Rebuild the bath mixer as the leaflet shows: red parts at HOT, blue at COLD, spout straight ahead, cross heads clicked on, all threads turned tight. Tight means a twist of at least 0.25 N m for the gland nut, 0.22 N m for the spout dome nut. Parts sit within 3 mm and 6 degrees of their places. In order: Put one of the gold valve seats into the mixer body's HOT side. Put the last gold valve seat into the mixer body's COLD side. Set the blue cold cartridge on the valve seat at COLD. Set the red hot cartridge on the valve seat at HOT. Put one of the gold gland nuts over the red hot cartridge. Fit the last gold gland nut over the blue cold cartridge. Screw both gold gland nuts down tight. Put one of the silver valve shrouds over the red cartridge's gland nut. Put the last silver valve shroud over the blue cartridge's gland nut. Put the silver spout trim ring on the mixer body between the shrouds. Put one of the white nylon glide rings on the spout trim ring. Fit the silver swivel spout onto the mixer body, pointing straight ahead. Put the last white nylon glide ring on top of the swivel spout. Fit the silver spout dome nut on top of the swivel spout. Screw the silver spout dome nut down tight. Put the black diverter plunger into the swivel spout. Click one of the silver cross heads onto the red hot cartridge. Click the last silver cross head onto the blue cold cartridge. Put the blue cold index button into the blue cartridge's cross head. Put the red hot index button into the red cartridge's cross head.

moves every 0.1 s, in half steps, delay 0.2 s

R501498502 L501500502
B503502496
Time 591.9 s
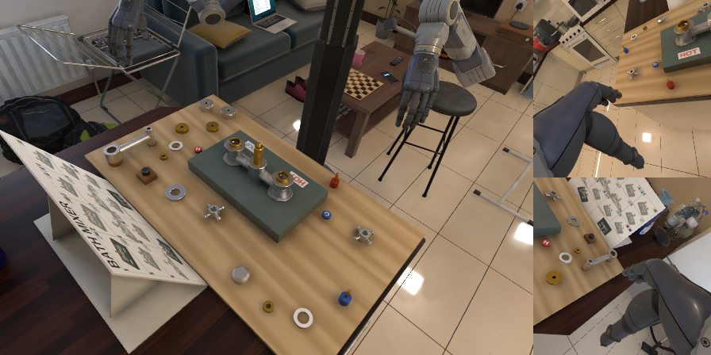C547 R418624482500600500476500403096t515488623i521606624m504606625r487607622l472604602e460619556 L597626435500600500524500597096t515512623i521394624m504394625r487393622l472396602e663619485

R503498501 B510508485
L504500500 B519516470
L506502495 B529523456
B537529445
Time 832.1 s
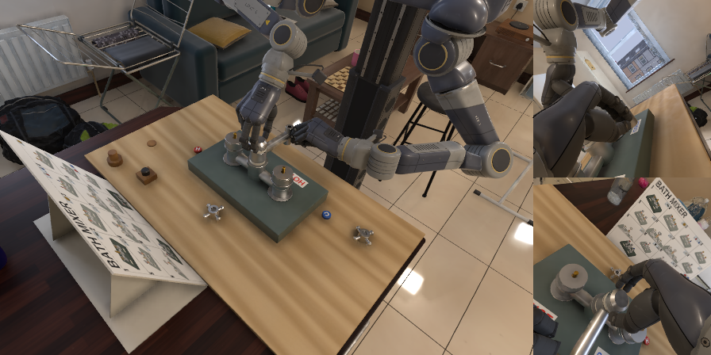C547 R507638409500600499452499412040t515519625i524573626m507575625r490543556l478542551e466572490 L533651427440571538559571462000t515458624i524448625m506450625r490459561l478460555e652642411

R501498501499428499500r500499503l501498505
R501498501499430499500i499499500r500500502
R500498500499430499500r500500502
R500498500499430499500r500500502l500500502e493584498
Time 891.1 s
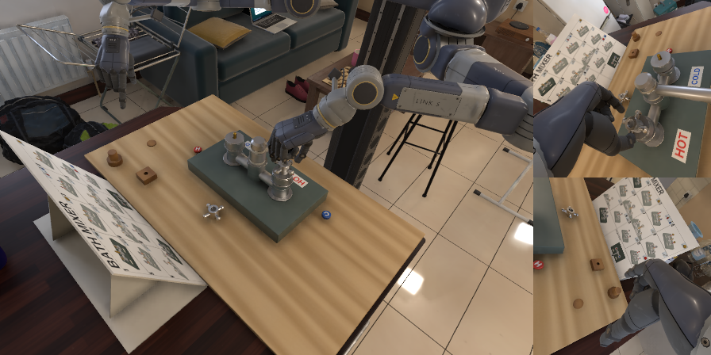C547 R419635446500600500505500400070t515488623i515604624m506544575r490540566l479539560e462600531 L523636394496600501600504505023t515480624i515426626m506457574r490459566l478461559e627583372

R566526438500506500500t500509500i500489500e498512480 L586512476499472499500t499502501i499498501m500500501
R576526426499506501500t500511500i500488500e497514470 L606534469499468499500
R582528421499506501500t500512500i500489500e496512460 L608550468500466500500
R584532419499506499500t500510500i500495500e497508455 L591570472500466500500
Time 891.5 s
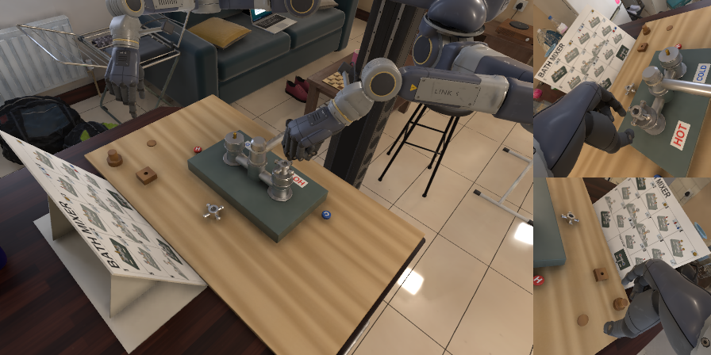C547 R429639436500600500502500400045t516504625i515585626m506544575r490540566l479539560e461601530 L532633391497600500598503519012t516473624i516434625m506457573r490459566l478461559e637579375

R582532421499506499500t500509500i500496500e498510450 L568590480500466497500
R579532421499506501500t500501499i500494499m500500499e499506442 L537600488499470496500
R576532421499506501500t501514498i502480496m500500497r500500498l500501498e502506434 L511598498499476499500
R579532421497506500500t500503500i500499500m501500500r499500500l500501500e505502431 L500576503499486499500
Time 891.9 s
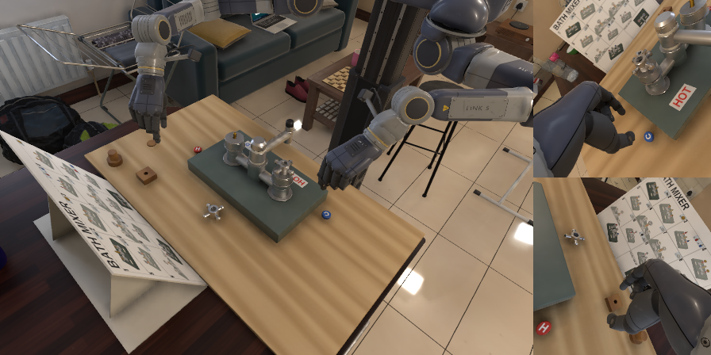C547 R447646418500600499497499400028t515516625i515575626m506543575r490540566l479539560e461603520 L552648384497600500590503543018t515477625i515430626m506457574r490459566l478461559e655587384

R581532422497506500500t500513498i501491498m500500499r500500499l500500499 L500550503
R582530424499506501500t499497501i499510502m500500502r500500501l500499501 L501524501
R580530425500506500500
R573530429500506500500l500500501e527506419
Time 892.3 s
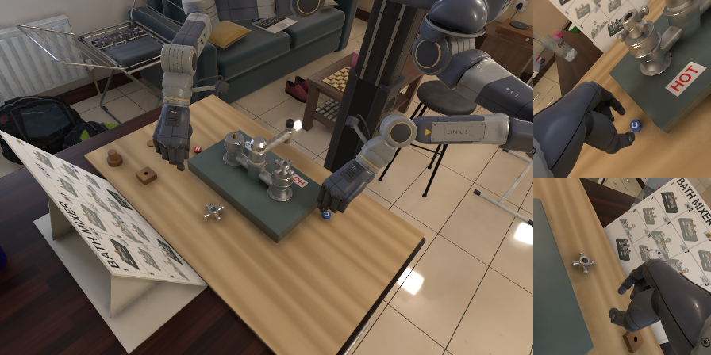C547 R463653400500600499493499400015t516525624i516566624m507543573r490540566l479540559e462603505 L554665384498600499584502554018t515477625i515430626m506457574r490459566l478461559e654601384

R563528438499506501500e528504429
R542526460497504500500e522512453
R522526483e514514477
R507516496 L500498506
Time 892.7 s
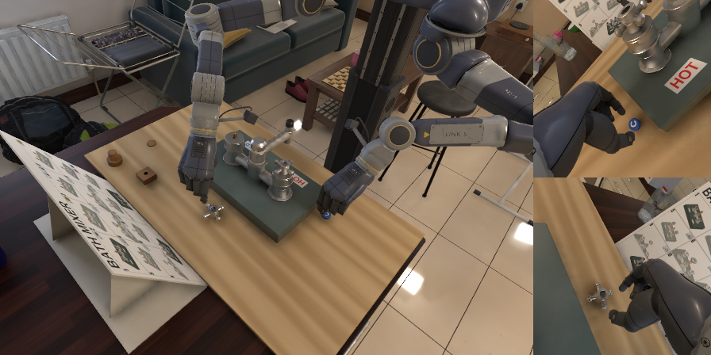C547 R479660384500600499488499401021t515522625i516572626m506543575r490540566l478539560e467605488 L554666384499600499584502553018t515477625i515430626m506457574r490459566l478461559e654602384

R501502501499500501500
hold
R500498503
hold
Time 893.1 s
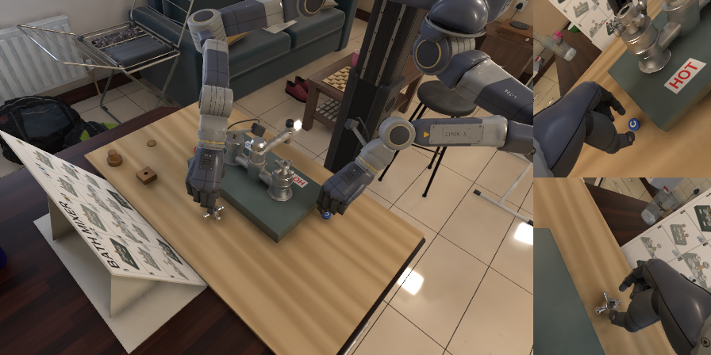C547 R482664381500600498487498401021t515521625i516572626m506543575r490540566l478539560e469607485 L554666384499600499585502553018t515477625i515430626m506457574r490459566l478461559e654602384

hold
hold
R500498506
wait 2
R500500503
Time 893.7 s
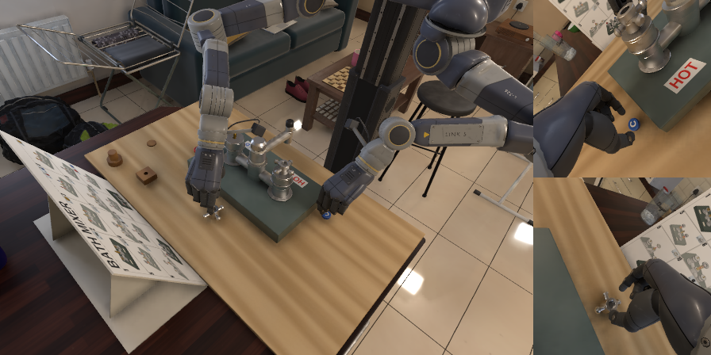C547 R482664381500600498487498401021t515521625i516572626m506543575r490540566l478539560e469607485 L554666384499600499584502553018t515477625i515430626m506457574r490459566l478461559e654602384

hold
R500502503
R498510504
R497518505
R498524507
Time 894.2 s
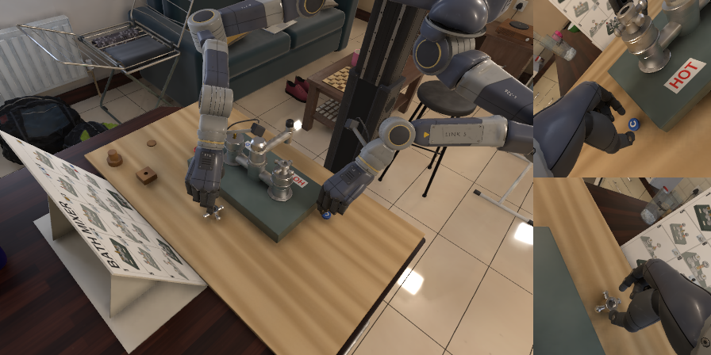C547 R482664381500600498487498401021t515521625i516572626m506543575r490540566l478539560e468607485 L554666384499600499585502553018t515477625i515430626m506457574r490459566l478461559e654602384

R500526506
R500524503
R501516501
R501506501
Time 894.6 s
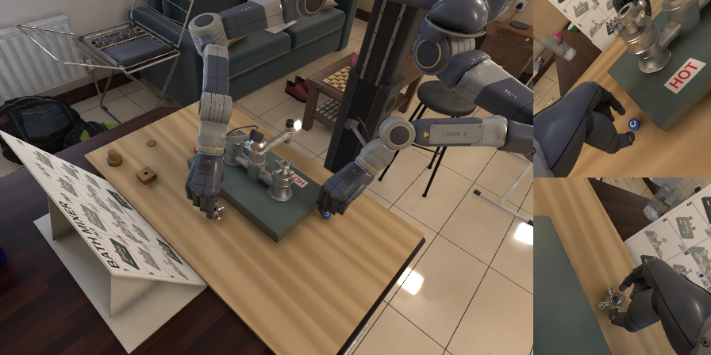C547 R481670382500600498487498401021t515521625i516572626m506543575r490540566l478539560e469610486 L554666384499600499585502553018t515477625i515430626m506457574r490459566l478461559e654602384

hold
hold
Rt500506500i499495500
Rt500507500i499494500
Ri500494500
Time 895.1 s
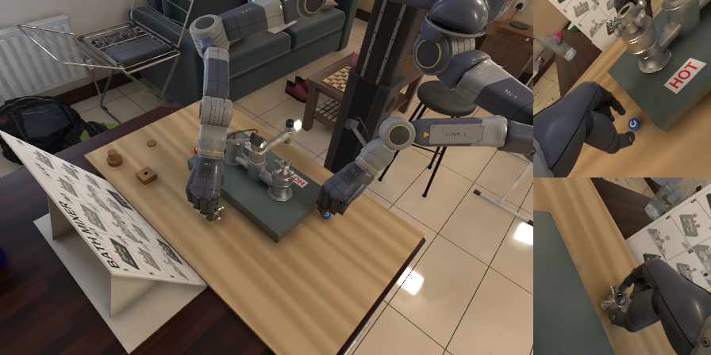C547 R481671382500600498487498401021t515522625i515572626m506543575r490540566l478539560e470611485 L554666384499600499585502553018t515477625i515430626m506457574r490459566l478461559e654602384

Rt500506500i500493500
Rt500505500i501493500
Rt501506498i501492498m500500499
Rt502520493i504479492m500500497r500500497l501500498
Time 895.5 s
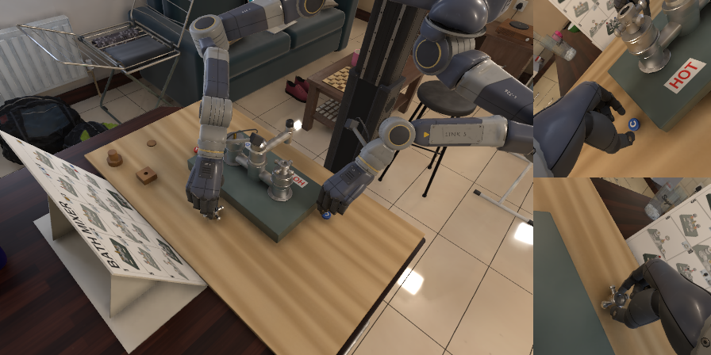C547 R481671381500600498487498401011t515528625i515566626m506543575r490540566l478539560e470611485 L554666384499600499585502553018t515477625i515430626m506457574r490459566l478461559e654602384

Rt504533486i506468485
R500496503t504537482i506465482m500500497r500500497l501500497
R500478503t504538482i506465482m500500497r500500497l501500497
R501456504m500500497r500500497e491474502
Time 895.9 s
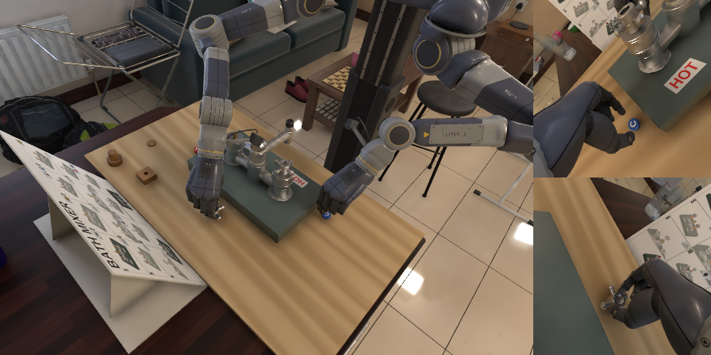C547 R481671382500600498487498401009t515530624i516563625m506543572r490540564l479539558e470611485 L554666384499600499585502553018t515477625i515430626m506457574r490459566l478461559e654602384

R503434516500498500500t505536483m500500497r500500497l500500498e485466511
R507418532500496500500m500500497r500500497l500500498e481462520
R514414557500492500500e474464545
R518420580500490500500m500500497r500501497l500501498e471466564
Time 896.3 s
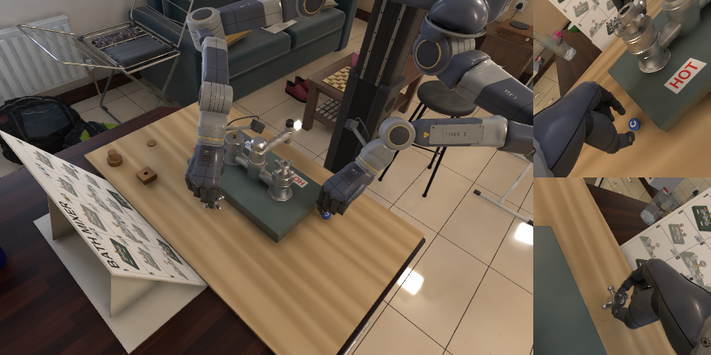C547 R482661383500600498488498401008t514530624i516563625m506544568r490540561l479539555e468607487 L554666384499600499585502553018t515477625i515430626m506457574r490459566l478461559e654602384

R519426593501490499500e473468572
R522428596501490499500t507537483m500500497l500501498e477468577
R522430596501490499500e483472577
R523432595501490499500m500501498r499501499l500501499e489472574
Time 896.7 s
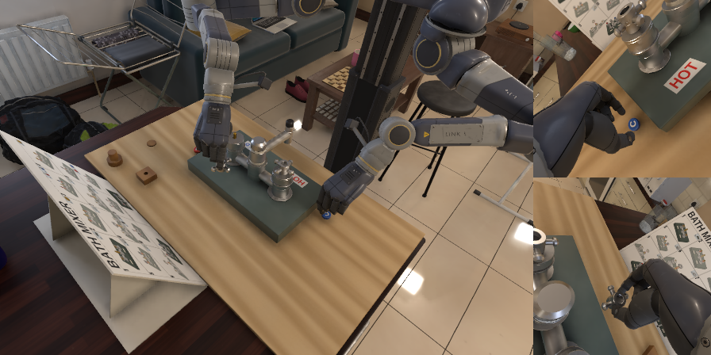C547 R486644400499600498495498400008t514530624i516563625m507544565r490541558l479540553e462599500 L554666384499600499585502553018t515477625i515430626m506457574r490459566l478461559e654602385

R522446588500490500500e495480572
R519466577500492500500e499492565
R512498549501494499500r500502499l500501499
R505524517
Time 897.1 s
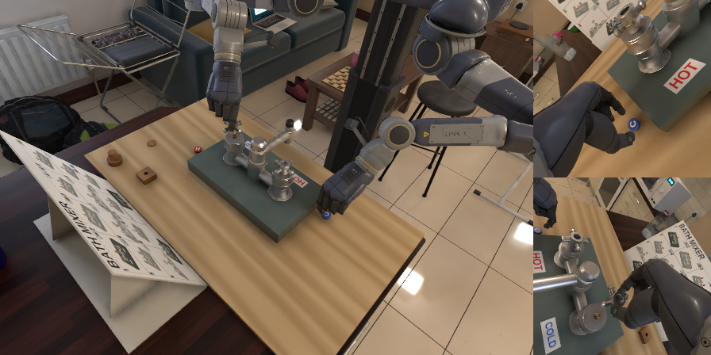C547 R491631420499600497502497400009t516530624i516563625m507545563r490542557l478541551e459593517 L554666384499600499585502553018t515477625i515430626m506457574r490459566l478461559e654602384

R500522500501498499500
hold
hold
hold
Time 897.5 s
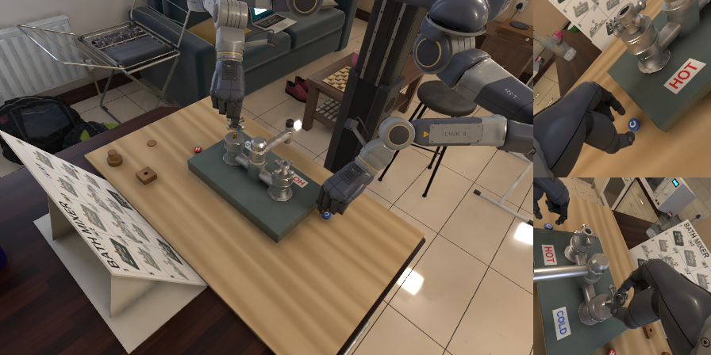C547 R491634423500600498505498400009t516530624i516563625m507545563r490543556l478542551e460595522 L554666384499600499585502553018t515477625i515430626m506457574r490459566l478461559e654602384

hold
R503498503
R500502503
R496508501500502497500
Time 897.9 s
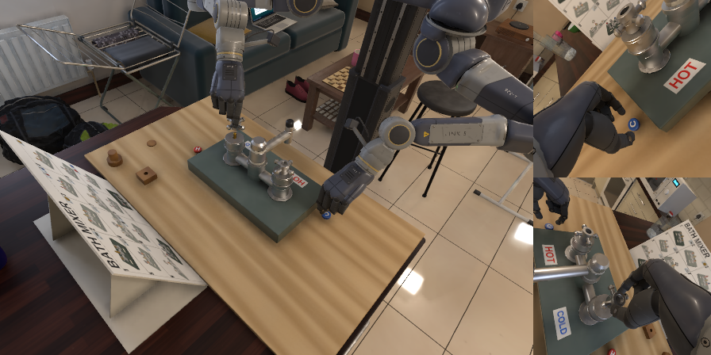C547 R492634424500600498505498400009t516530624i516563625m507545563r490543556l478542550e460595522 L554666384499600499585502553018t515477625i515430626m506457574r490459566l478461559e654602385

R494514503
R498518504
R503520503
R503520503500500500500
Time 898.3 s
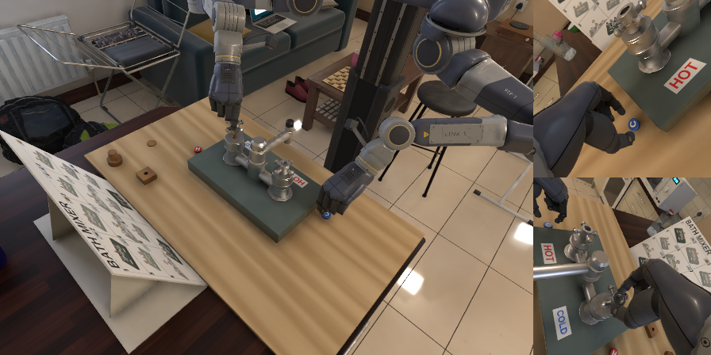C547 R491636424501600498504498400009t516530624i516563625m507545563r490543556l478542550e460597523 L554666384499600499585502553018t515477625i515430626m506457574r490459566l478461559e654602385

R501518501
R501518501
R500522503e500506500
R500524503e500506503
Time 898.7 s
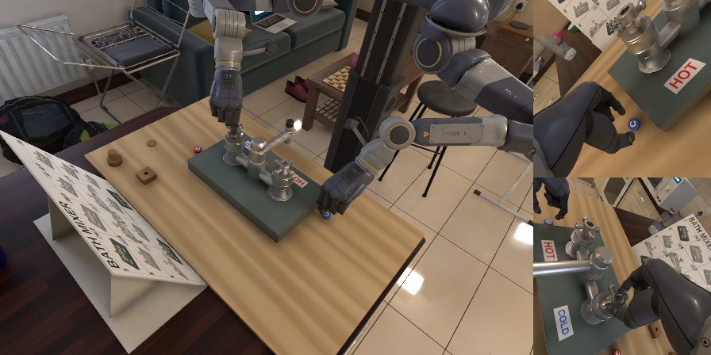C547 R491640424501600498504498400009t516530624i516563625m507545563r490543556l478542550e460599523 L554666384499600499585502553018t515477625i515430626m506457574r490459566l478461559e654602385

R500524503
hold
hold
L500500500
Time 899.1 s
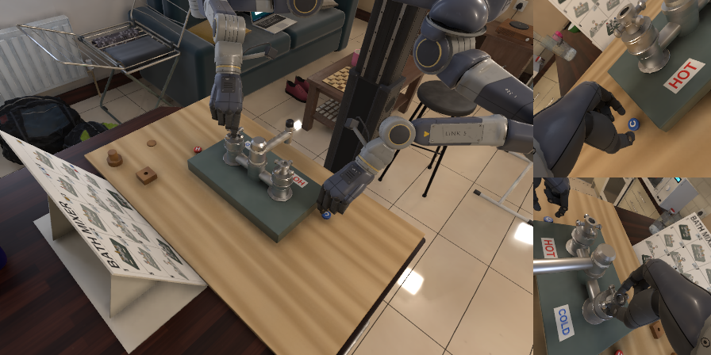C547 R491642424501600497504497400009t516530624i516563625m507545563r490543556l478542550e460600524 L554666384498600499585502553018t515477625i515430626m506457574r490459566l478461559e654602384

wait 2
R500502503
R500492503
R500492503t504537483
hold
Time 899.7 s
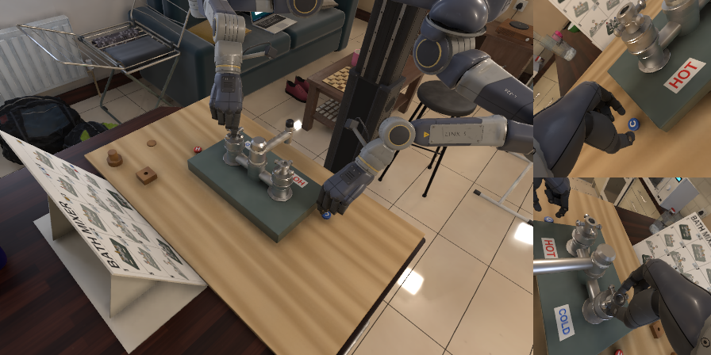C547 R491642424501600498504498400009t516530624i516563625m507545563r490543556l478542550e460600523 L554667384499600499584502553018t515477625i515430626m506457574r490459566l478461559e654602384

hold
Rt501520493i503481493
Rt500499500i500499500
Rt500498500i500501500
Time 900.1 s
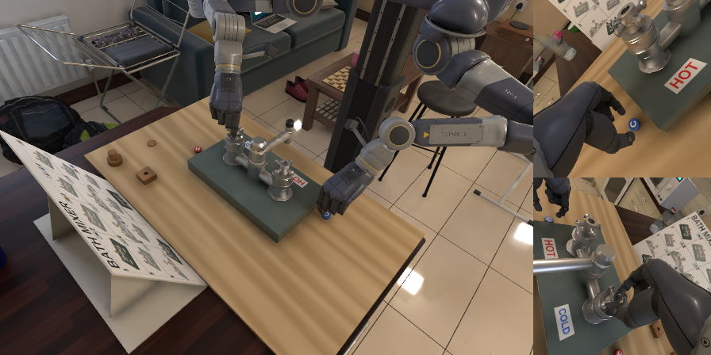C547 R491642424501600498504498400009t516530624i516563625m507545563r490543556l478542550e460600523 L554666384499600499584502553018t515477625i515430626m506457574r490459566l478461559e654602384

Rt500497500i500502500
Rt500497500i500503500
Rt500493500i500507500m500499503r500499502l500499501
Rt499492500i499509500m500499506r500500504l501498505
